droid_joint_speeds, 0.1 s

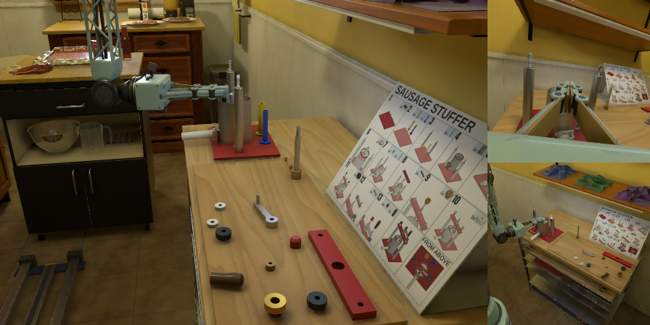R joints -43 56 125 -122 92 1, 794 320 1034, 97 -26 2, -26 -97 1, 0. Torso joints 147. Base. Camera 656 -946 1378, 14 90 -41, 99 -16 -1

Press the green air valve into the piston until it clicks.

[0.00, 0.00, 0.00, 0.00, 0.00, 0.00, 1.00, 0.000, 0.000, 0.000, 0.00]
